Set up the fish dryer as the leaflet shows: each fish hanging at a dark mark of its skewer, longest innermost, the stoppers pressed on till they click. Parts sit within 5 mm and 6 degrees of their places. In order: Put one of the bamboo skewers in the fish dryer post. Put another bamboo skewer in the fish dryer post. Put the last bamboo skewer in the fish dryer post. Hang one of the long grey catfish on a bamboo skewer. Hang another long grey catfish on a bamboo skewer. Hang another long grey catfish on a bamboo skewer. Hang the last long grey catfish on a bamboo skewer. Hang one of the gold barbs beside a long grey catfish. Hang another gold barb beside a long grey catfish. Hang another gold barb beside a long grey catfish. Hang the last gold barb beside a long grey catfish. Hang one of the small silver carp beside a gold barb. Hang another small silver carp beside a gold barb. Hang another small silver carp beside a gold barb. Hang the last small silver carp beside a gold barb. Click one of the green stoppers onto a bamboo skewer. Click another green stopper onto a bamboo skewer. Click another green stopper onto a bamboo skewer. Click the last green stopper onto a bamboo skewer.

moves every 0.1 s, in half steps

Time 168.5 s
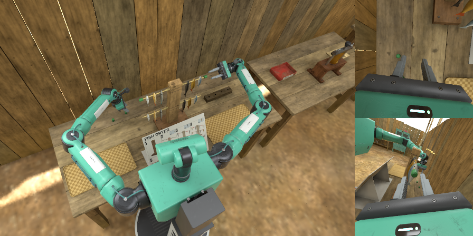C556 R567775514412500453459450577032e638773448 L435835483532593516537503407038e391767386

L476584545480488534500
R499496496 L473586544480488534500
L475582543482488533500
L480566534487490527500
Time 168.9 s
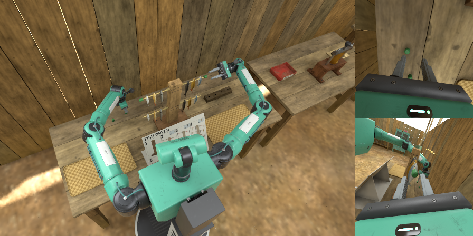C556 R568775514412500453459450577032e638773448 L429853493509600503544499410038e411774401

L489542523491494519500
R499496496 L494520509
hold
hold
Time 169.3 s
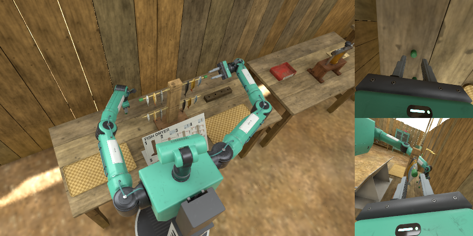C556 R568775514412500453459450577032e638773448 L428859497500600499547499412038e422780406

hold
hold
hold
hold
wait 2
